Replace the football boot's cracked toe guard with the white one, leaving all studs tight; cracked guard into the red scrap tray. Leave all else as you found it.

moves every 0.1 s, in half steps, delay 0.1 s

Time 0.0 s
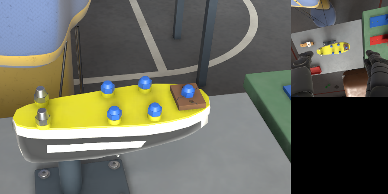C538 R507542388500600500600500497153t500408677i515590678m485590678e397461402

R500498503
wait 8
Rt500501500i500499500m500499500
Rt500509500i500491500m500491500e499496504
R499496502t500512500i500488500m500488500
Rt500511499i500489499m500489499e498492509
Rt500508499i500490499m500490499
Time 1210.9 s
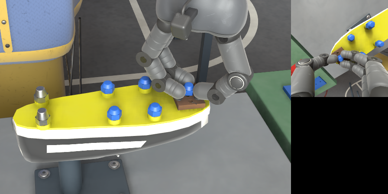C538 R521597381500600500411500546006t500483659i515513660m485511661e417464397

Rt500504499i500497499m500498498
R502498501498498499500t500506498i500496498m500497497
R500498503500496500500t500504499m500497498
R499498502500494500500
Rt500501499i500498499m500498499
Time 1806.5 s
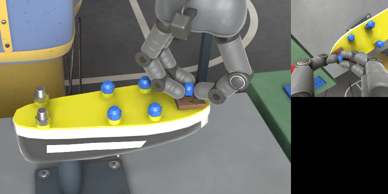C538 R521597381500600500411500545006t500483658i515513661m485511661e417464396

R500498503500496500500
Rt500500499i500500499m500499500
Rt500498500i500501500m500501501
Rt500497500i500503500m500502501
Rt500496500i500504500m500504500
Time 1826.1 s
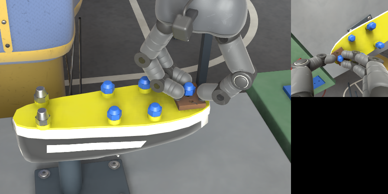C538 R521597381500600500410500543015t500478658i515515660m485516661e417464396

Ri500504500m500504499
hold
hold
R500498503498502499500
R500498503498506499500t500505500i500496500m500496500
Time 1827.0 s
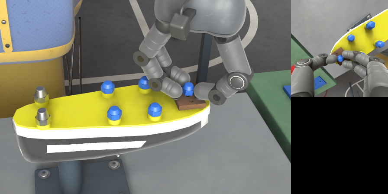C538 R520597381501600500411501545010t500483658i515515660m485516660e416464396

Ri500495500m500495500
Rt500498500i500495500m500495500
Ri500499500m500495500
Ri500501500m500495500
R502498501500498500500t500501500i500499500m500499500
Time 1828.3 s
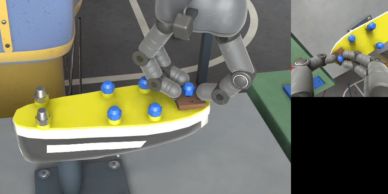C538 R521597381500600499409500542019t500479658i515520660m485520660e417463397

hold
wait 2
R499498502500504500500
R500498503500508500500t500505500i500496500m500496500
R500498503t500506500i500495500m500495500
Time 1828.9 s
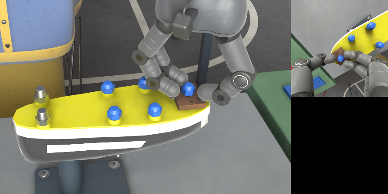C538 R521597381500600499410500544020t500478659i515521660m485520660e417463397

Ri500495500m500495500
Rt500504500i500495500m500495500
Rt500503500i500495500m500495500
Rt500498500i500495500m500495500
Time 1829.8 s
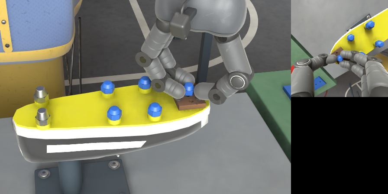C538 R520597381500600499411500546007t500482659i515512660m485510661e417464396

R500498503500496500500
R500498503500496500500t500501499i500500499m500500499
Rt500496500i500505500m500506500
Rt500494500i500509500m500509500
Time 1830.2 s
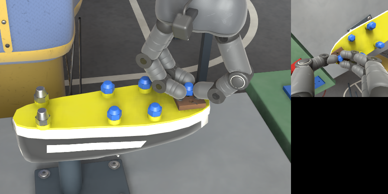C538 R521597381500600500410500543004t500485658i515511660m485511660e417463397

Rt500494501i500509500m500509500
R499498502
Ri500502500m500502500
hold
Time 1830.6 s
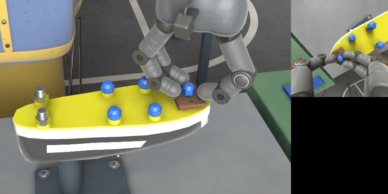C538 R521597381500600500409500542020t500478659i515520660m485520660e417463397

hold
hold
R499498502500504500500
R499498502500508500500t500506500i500496500m500496500
Ri500495500m500495500
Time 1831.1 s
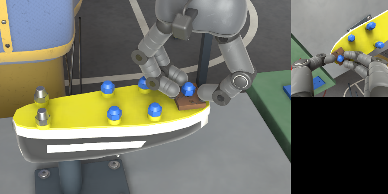C538 R520597381500600500410500544021t500478659i515521660m485521660e417464397

Rt500506500m500495500
Rt500504500i500495500m500495500
Rt500503500i500495500m500495500
R499498502t500498499i500495500m500495500
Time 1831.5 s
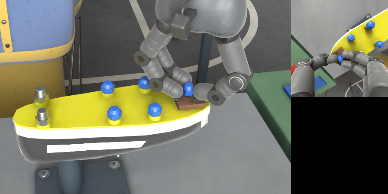C538 R521597381500600500411500546008t500484659i515515660m485514660e417464396

R499498502t500497499i500495500m500495500
Ri500495500m500495500
Rt500501500i500501500m500498500
Rt500503499i500500499m500499498
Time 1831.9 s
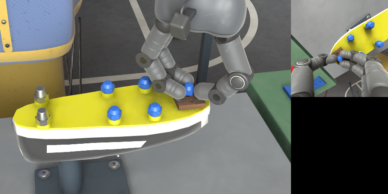C538 R520597381500600500411500546006t500482658i515510660m485511661e417464396

R502498501500498500500t500505498i500498498m500498497
R502498501500496500500t500505498m500496497
R500498500500494500500
Rt500501499i500499499m500498499
Rt500499500i500501500m500500501
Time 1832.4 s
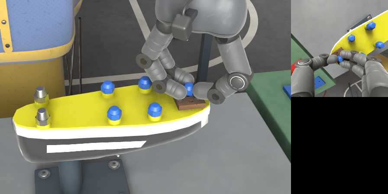C538 R521597381500600500410500543004t500485658i515510659m485511660e417464396

Rt500497500i500502500m500502500
Rt500496500i500503500m500503500
Rt500495500i500504500m500504500
Rt500495500i500508500m500508500
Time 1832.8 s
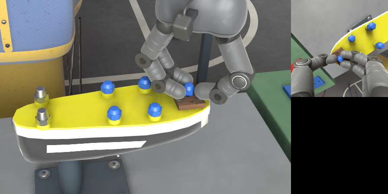C538 R521597380500600500410500543010t500481658i515513659m485514660e417464396

Rt500497501m500508500
Rm500507500
R499498504m500502500
hold
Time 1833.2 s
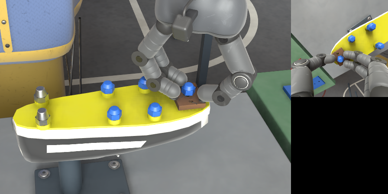C538 R520597380500600500410500543021t500477659i515520660m485522660e417464396

Rm500498500
hold
R500496503500504500500m500499500
R502496504500506500500t500505500i500496501m500495500
Rm500495500
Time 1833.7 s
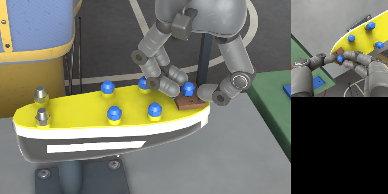C538 R521597381500600500411500545019t500478659i515519660m485520660e417464396

Rt500505500i500495500m500495500
Rt500504500i500495500m500495500
Rt500503500i500495500m500495500
Rt500503500i500495500m500495500
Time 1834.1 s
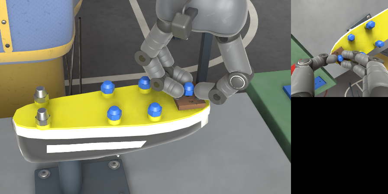C538 R521597381500600500411500545007t500484659i515514661m485513660e417464396

Rt500499500i500500499m500495500
Rm500494499
R499498502500498500500t500502499i500498499m500499499
R499498502500496500500t500504497i500496498m500499498
R499498502500496500500i500496499
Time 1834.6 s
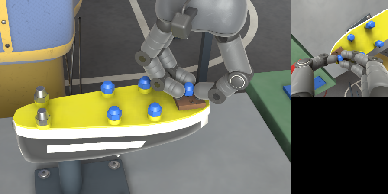C538 R521597381500600500411500545006t500483659i515513660m485510661e417464396

Rt500501499i500499499m500499499
Rt500499501i500501500m500499501
Rt500497501i500503500m500501501
Rt500496500i500504500m500503500
Rt500495500i500505500m500504500
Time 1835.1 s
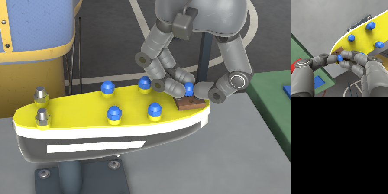C538 R521597381500600500410500543006t500483659i515513660m485510661e417464396

Rt500495500i500507501m500511500
R500498503500498500500t500497500m500510500
Rt500499500m500506500
Ri500501500
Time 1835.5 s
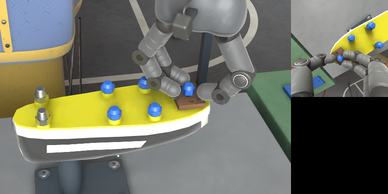C538 R520597381500600500410500543019t500478659i515520660m485519661e417464396

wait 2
R500500500498504499500
R502500501498506499500t500505500i500496500m500495500
R502498501500504500500t500506500i500495500
R500498503500502500500i500495500m500495500
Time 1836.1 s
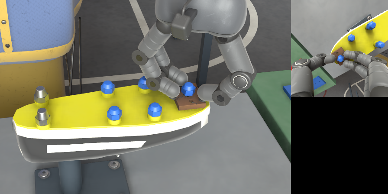C538 R521597381500600500411500545017t500480659i515519660m485519661e417464396

Rt500504500i500495500m500494500
Rt500503500i500495500m500494500
Rt500503500i500495500m500495500
Rt500498500i500499500m500494500
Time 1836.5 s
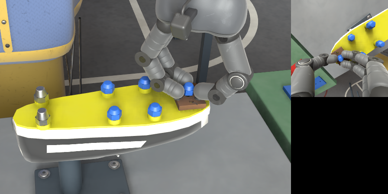C538 R521597381500600500411500545006t500484659i515513661m485512661e416464396

Rt500500499i500499499m500499499
R499498502500498500500t500502498i500498498m500498498
Rt500505497i500496498m500498498
R502498501500496500500t500504498i500497499m500498499
R502498501500496500500t500502499i500498499m500499499
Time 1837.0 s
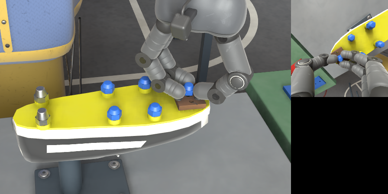C538 R521597381500600500410500544004t500485658i515512660m485511660e417464396

Rt500500499i500499500m500499500
Rt500498500i500501500m500501500
Rt500497500i500503500m500502500
Rt500496501i500504500m500504500
R499498502t500495501i500505500m500505500
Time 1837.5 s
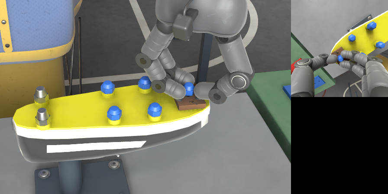C538 R521597381500600500410500543007t500483658i515513660m485512660e417464396

Rt500496500i500507500m500509500
Ri500505500m500509500
Rm500504500
hold
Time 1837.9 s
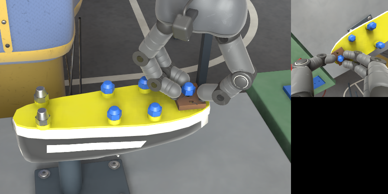C538 R521597381500600500410500543019t500478659i515520660m485520660e417464396

hold
R500498503500502500500
R500498503500506500500t500505500i500496500m500496500
Rt500506500i500495500m500495500
Ri500495500m500495500
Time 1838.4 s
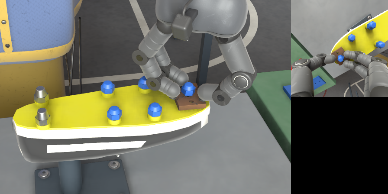C538 R521597381500600500411500545019t500479658i515520660m485520660e416464396

Rt500503500i500495500m500495500
Rt500503500i500495500m500495500
R499498502500502500500i500495500m500495500
Rt500498500i500499500m500495500
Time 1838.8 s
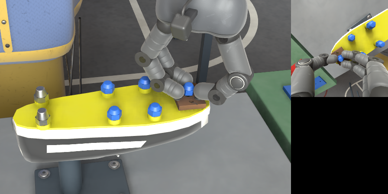C538 R521597381500600500411500545006t500485659i515513660m485513660e416464395

Rm500494500
Rt500500499i500499499m500499499
R500498503500498500500t500503499i500497499m500499499
R500498503500496500500t500505498i500496498m500498497
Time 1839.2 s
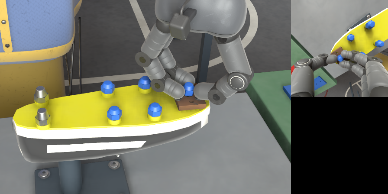C538 R521597381500600500411500546006t500483658i515513660m485511661e416464395

R500498503500494500500m500497498
Rt500502499i500498499m500498499
Rt500501500i500499500m500499500
R499496502500498500500t500499500i500501500m500501500
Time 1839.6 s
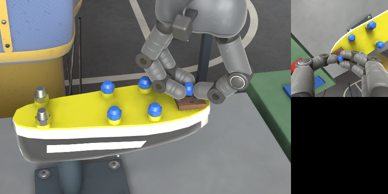C538 R521597381500600500410500543004t500485658i515512660m485511660e416464396

Rt500497500i500503500m500503500
Rt500496500i500504500m500504500
Rt500495500i500505500m500505500
Rt500496500i500507500m500508500
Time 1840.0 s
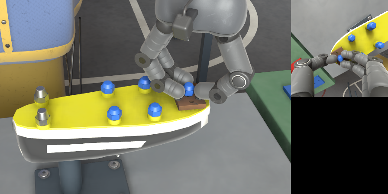C538 R521597381500600500409500542009t500482658i515514660m485513660e416464396

Ri500505500
Rm500504500
hold
hold
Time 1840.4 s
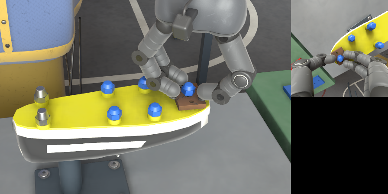C538 R521597381500600500409500542020t500478658i515520660m485521660e416464396

R500498503499504502500
R502498501499508502500t500505500i500496500m500496500
Rt500506500i500495500m500495500
Ri500495500m500495500
Rt500504500i500495500m500495500
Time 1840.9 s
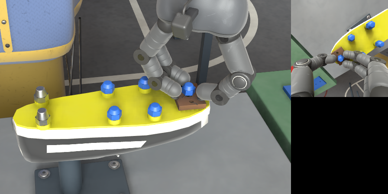C538 R521597381500600500411500546014t500482658i515518660m485518660e417464396

Ri500495500m500495500
Rt500503500i500495500m500495500
Rt500498500i500498500m500495500
Ri500500499m500494500
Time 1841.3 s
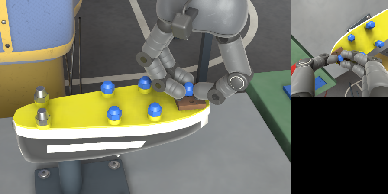C538 R521597381500600500411500546006t500483659i515512661m485511661e417464396

Rt500501499i500498499m500499499
R500500503498496499500t500504499i500497499m500498498
Rt500505498i500495498m500497497
R500498503500496500500t500503499i500497499m500497499
Rt500500499i500499500m500499500
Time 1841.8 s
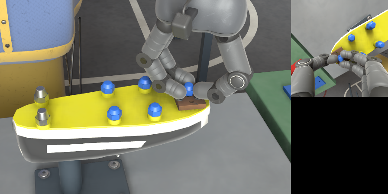C538 R521597381500600499410500544004t500485658i515511660m485511660e417464396

R499498502500498500500t500498500i500502500m500501501
Rt500497500i500503500m500503500
Rt500496500i500504500m500504500
Rt500495500i500505500m500505500
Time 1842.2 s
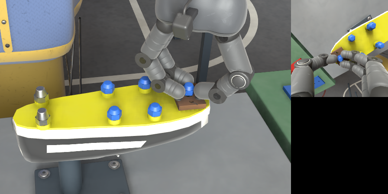C538 R521597381500600499410500543009t500482658i515514660m485513661e417464396

Ri500507500m500510500
R500498503m500509500
Rm500505500
Rm500501500
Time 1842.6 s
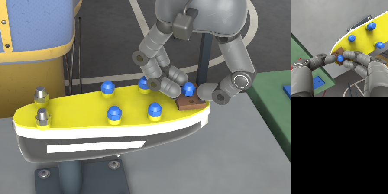C538 R521597381500600499410500543020t500478658i515520660m485522660e417464396

Rm500499500
hold
R499498502500504500500
R499498502500506500500t500504501i500495500m500495500
Rt500505501m500495500
R500498503500502500500t500504500i500495500m500495500
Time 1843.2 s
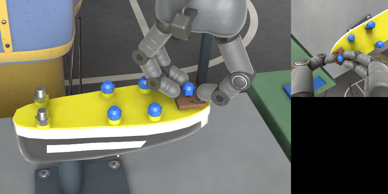C538 R521597381500600500411500545017t500480659i515519660m485519660e417464396

Rt500504500i500494500m500495500
Rt500503500i500495500m500495500
Rt500503500i500494500m500495500
Rt500499500i500500499m500495500
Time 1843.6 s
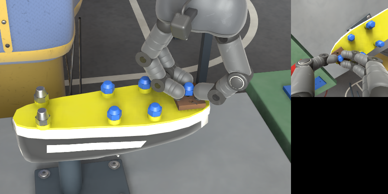C538 R521597381500600500411500546007t500484659i515513661m485513660e417464396

Rm500494499
R502498501500498500500t500501499i500498499m500499499
R502498501500496500500t500504498i500496499m500499499
R500498500500496500500t500505498i500495499m500498498
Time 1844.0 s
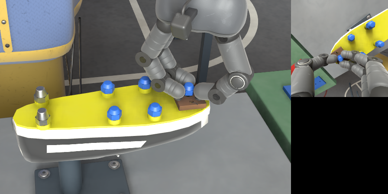C538 R521597381500600500411500545006t500484659i515513660m485511661e417464396

R499498502500496500500t500503498i500496498
Rt500500499i500499500m500499500
Rt500498500i500502500m500501500
Rt500497500i500504500m500503500
Rt500496500i500505500m500504500
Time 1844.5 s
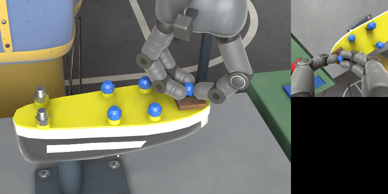C538 R521597381500600500410500543006t500483658i515512660m485511660e417464396

Rt500495500i500505500m500505500
Rt500496500i500506500m500509500
Rm500507500
R500498503m500504500
